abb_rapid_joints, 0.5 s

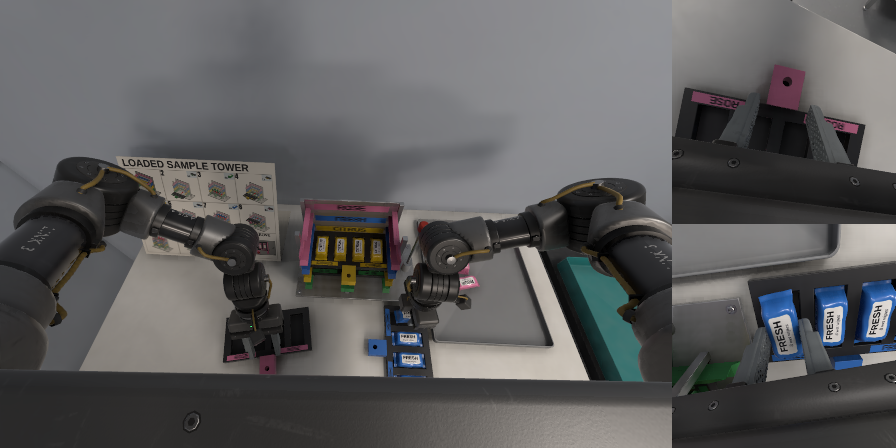R joints 65 27 -113 115 -67 -34 80, 334 -187 51, 0 0 -100, -100 -8 0, 31. L joints 69 24 -125 109 -53 -1 0, 241 174 48, -49 -8 -87, -16 99 -1, 50. Torso joints 938. Base. Head 1 56. Camera 122 1 771, 56 1 -83, 2 -100 0
T_ROB_R: MoveAbsJ [65.4,27.0,-112.8,114.6,-67.0,-33.6,80.4], vmax, fine, tool0;
T_ROB_R: g_MoveTo 31.1;
T_ROB_L: MoveAbsJ [69.2,23.7,-124.6,108.8,-53.4,-1.1,-0.4], vmax, fine, tool0;
T_ROB_L: g_MoveTo 49.6;
Set_torso [937.7];
Set_base [0.0,0.0,0.0];
Set_head [1.0,55.9];

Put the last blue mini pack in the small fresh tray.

T_ROB_R: MoveAbsJ [64.3,25.9,-112.0,113.6,-67.5,-34.1,87.5], vmax, fine, tool0;
T_ROB_R: g_MoveTo 25.3;
T_ROB_L: MoveAbsJ [69.1,23.7,-124.7,108.7,-53.3,-1.1,-0.5], vmax, fine, tool0;
